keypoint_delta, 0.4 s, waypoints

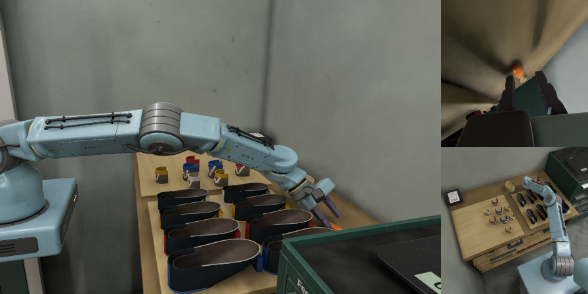R 290 396 697, 64 70 -33, 75 -46 48, 32. Camera 416, 1 28 96, 100 -3 0

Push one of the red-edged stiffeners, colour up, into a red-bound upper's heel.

R499490499
